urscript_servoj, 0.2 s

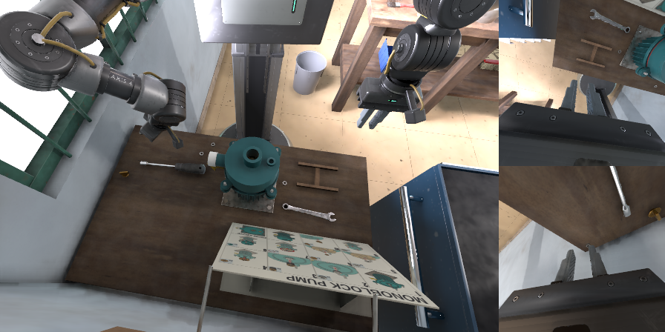R joints 95 24 -137 127 -74 -1 -49, 304 -350 83, -29 -45 -84, 84 -55 0, 26. L joints 122 40 -114 133 -72 17 -6, 408 259 282, -1 0 -100, -11 -99 0, 19. Torso joints 785. Base. Camera 770 -37 758, -45 1 -89, -1 100 1
servoj([1.6575, 0.4142, -2.3986, 2.2193, -1.3002, -0.0100, -0.8486]) # right
rq_move(194) # right
servoj([2.1362, 0.6954, -1.9859, 2.3131, -1.2511, 0.2942, -0.1017]) # left
rq_move(212) # left
set_torso([0.785])
set_base([0.000, 0.000, 0.0000])

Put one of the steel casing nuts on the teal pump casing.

servoj([1.5643, 0.3336, -2.5010, 2.1760, -1.3616, -0.0559, -0.8914]) # right
servoj([2.1437, 0.6959, -1.9831, 2.3123, -1.2534, 0.3037, -0.1023]) # left
set_torso([0.781])
set_base([0.000, 0.000, -0.0001])
